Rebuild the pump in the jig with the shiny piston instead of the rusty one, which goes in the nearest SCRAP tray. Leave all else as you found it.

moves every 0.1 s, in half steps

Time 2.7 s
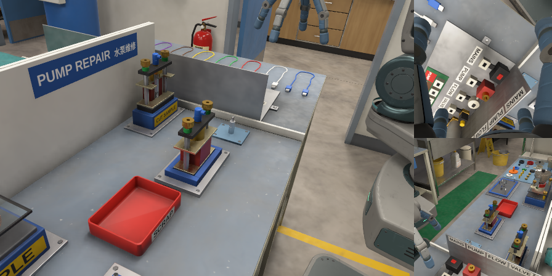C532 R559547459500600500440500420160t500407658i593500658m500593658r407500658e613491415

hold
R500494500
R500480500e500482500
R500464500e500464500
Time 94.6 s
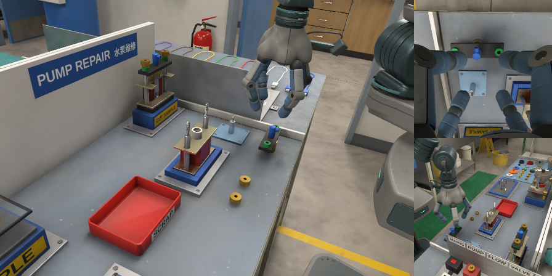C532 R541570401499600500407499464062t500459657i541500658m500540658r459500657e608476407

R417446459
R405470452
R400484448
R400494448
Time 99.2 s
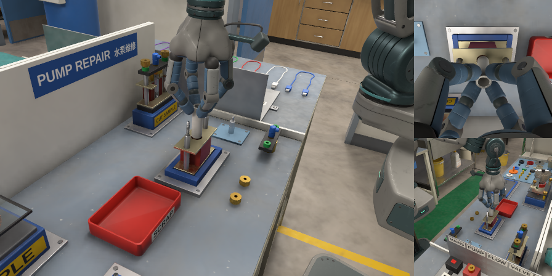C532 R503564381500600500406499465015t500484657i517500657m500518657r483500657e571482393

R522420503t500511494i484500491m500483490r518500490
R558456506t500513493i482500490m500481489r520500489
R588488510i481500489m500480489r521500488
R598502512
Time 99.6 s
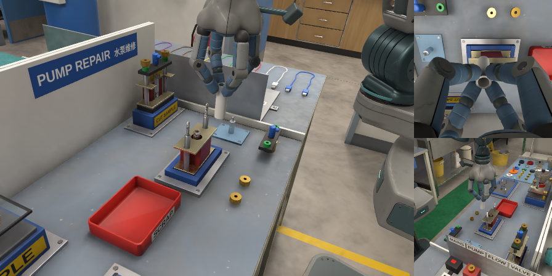C532 R516556382499600500407499464014t500484657i517500656m500517657r484500657e583478395

R594520511
R584544509
R568566507
R546582505
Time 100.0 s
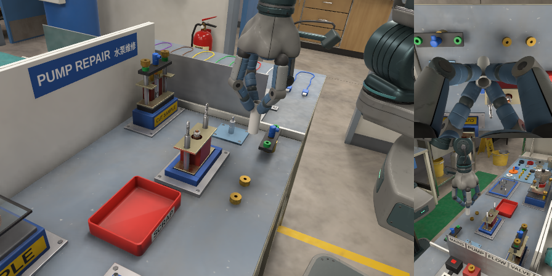C532 R532567384499600500406499465014t500484657i517500656m500517657r484500657e598476400

R528584503500500498500
R516578504e477506502
R508564502
R504552501
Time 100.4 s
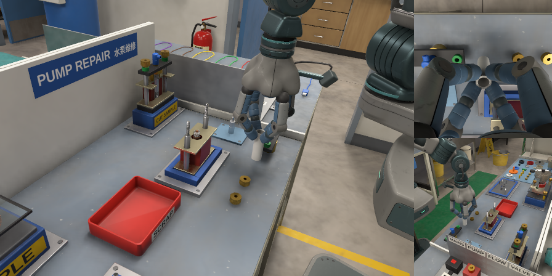C532 R535582384500600500406500465014t500484657i517500656m500517657r484500657e594477400

R499538498
R500526500
R500514502t500511495i484500492m499483491r518500490
Rt500509496i487500494m499486493r515500492
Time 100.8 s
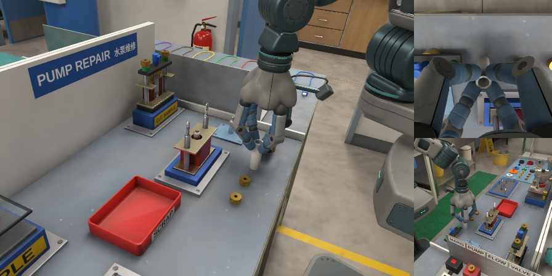C532 R535587384500600500406500465014t500484657i517500657m500517657r484500657e590478399

Rm499486493
Rt500510495i485500492m499484492r517500491
Rt500512494i483500490m499482490r519500489
Rt500506497i491500495m500491495r510500495
R500500500t500499500i500500501m500501500r499500500
Rt500498500i502500500m500502500r498500500
Rt500496500i504500500m500504500r496500500
Rt500493500i507500500m500507500r493500500
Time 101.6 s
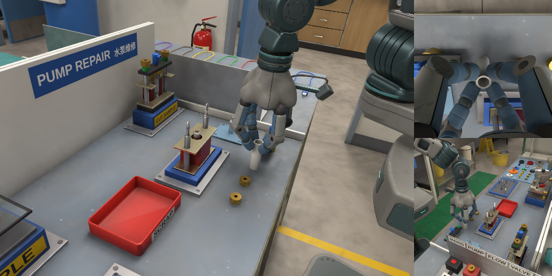C532 R535587384500600500406500465020t500481657i520500657m500520657r481500657e590478399

Rt500493500i507500500r493500500
Rt500496500i503500500m500503500
Ri501500500r498500500
hold
hold
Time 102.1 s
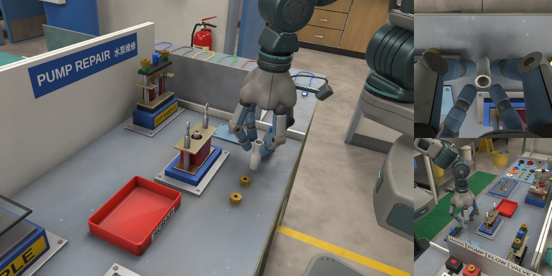C532 R535587384500600500406500465031t500475657i525500657m500525657r474500657e590478399

R500490500
R500476500
R496452499
R492426500
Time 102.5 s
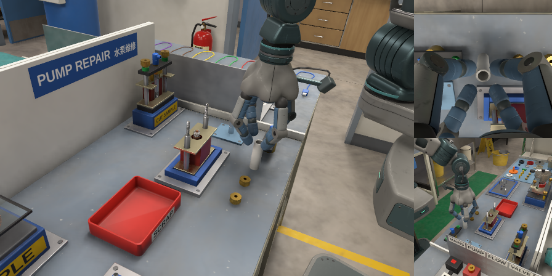C532 R535582384500600500406500465031t500475657i525500657m500525657r474500657e593477400

R472414497
R444420494
R418440490
R402464490
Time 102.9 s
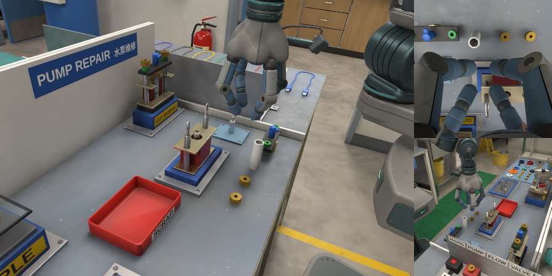C532 R524565383500600500406500465031t500475657i525500657m500525657r474500657e591477399

R398486489
R406502489
R428518492
R456532495
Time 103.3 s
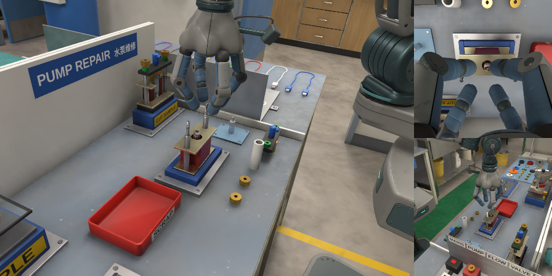C532 R506565381501600500406501465031t500475657i525500657m500525657r474500657e574481393

R478538497
R494530500
R500518502
hold
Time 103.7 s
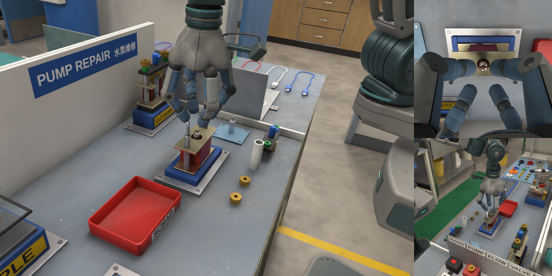C532 R503571381500600500406500465031t500475657i525500657m500525657r474500657e570483393

R500502500
hold
hold
R500512500t500501500i498500500m500498500r502500499
R500524500t500505498i492500497m500492497r509500496
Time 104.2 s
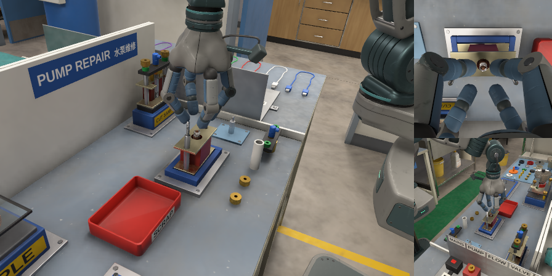C532 R503572381500600500406500465031t500475657i525500657m500525657r475500657e570483393

R500532500t500501499i498500499m500498499r503500499
R500534500t500505498i492500497m500492497r509500497
R500528500t500499501i500500501m500500501r499500501
R500518498t500504498i493500497m500493497r506500497
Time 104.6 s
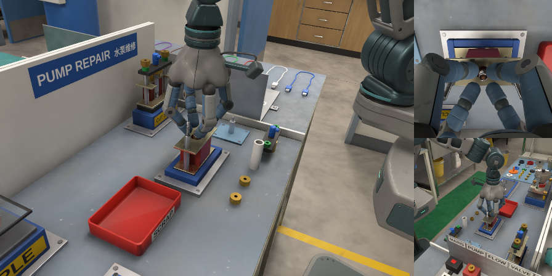C532 R503579381500600500406500465020t500479656i519500655m500519655r482500655e568485392

R502510499t500498502i504500503m500504503r495500503
Rt500501499i497500499m500497499r503500499
Rt500506498i490500496m500490496r510500496
Rt500499502i504500502m500504502r496500502
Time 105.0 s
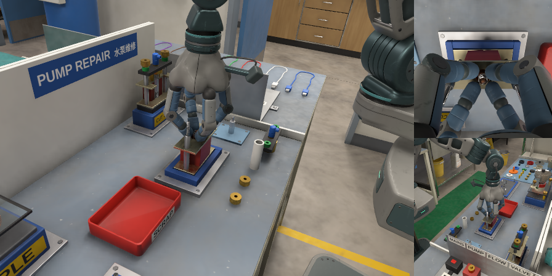C532 R503580381500600500406500465015t500481655i515500654m500515654r485500654e567485392

Rt500499502i505500503m500501503r495500503
Rt500500502i507500503m500507503r493500503
Rt500504500i503500501
hold
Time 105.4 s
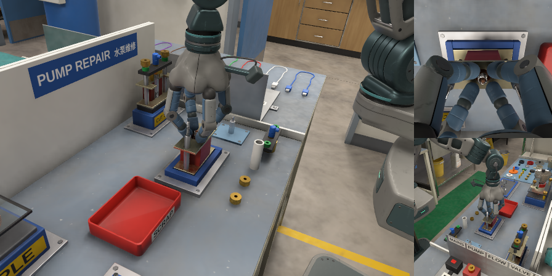C532 R503580381500600500406500465019t500482657i521500657m500520657r479500657e567485392

Rt500504500
Rt500504500
Rt500504500
Rt500504500
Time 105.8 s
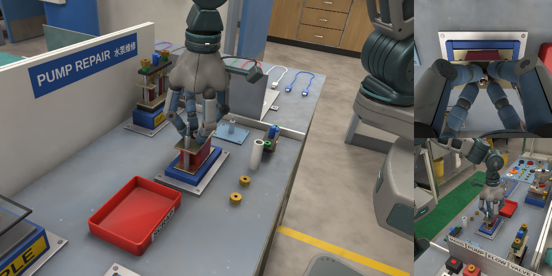C532 R503580381500600500406500465015t500487657i521500657m500521657r478500657e567485392

Rt500504500
Rt500500499i499500500m500499500r501500500
Rt500503498i494500498m500494498r506500498
Rt500506496i489500495m500489495r511500495
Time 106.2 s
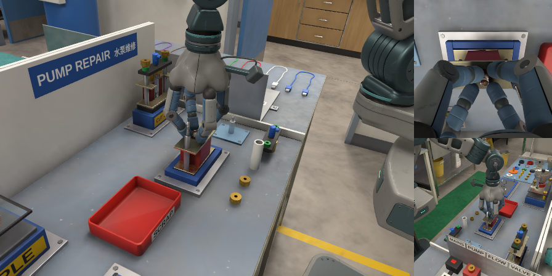C532 R503580381500600500406500465012t500488657i520500657m500519657r480500657e567485392

Rt500508496i488500494m500488494r512500494
Rt500506497i493500497m500492496r506500497
R498496500
R498482500t500506497m500492496
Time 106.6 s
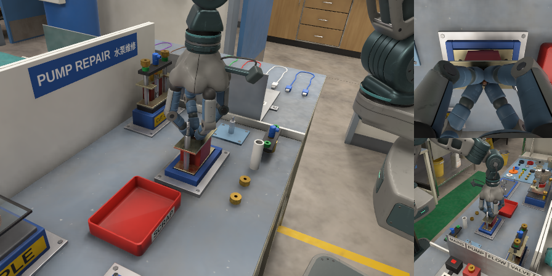C532 R503580381500600500406500465008t500490656i514500654m500517656r486500654e567485392

R502466500r504500498
R514452495r505500498
R530446487i495500497m500491496
R561464472t500507497i494500497
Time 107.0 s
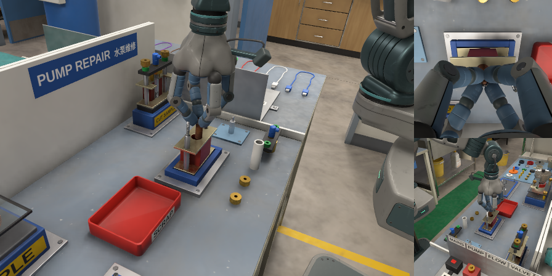C532 R505571379500600500406500465008t500490656i513500654m500517656r486500654e573482393

R588490462
R592522461m500490495
R581548465
R558568473
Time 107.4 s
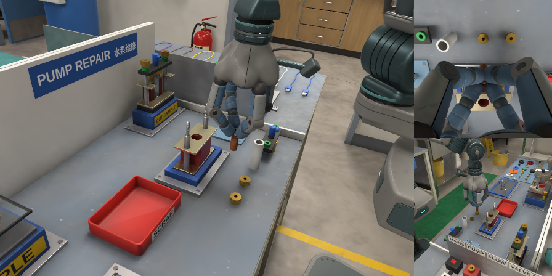C532 R523574372499600500406500465007t500490656i513500654m500517656r486500654e585478393

R535574484
R516566494
R507554498
R502538499
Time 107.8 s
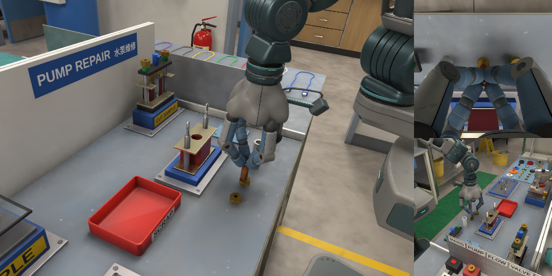C532 R528588369500600500406500465007t500490656i513500654m500517656r486500654e581479391

R500524500
R500516502
hold
hold
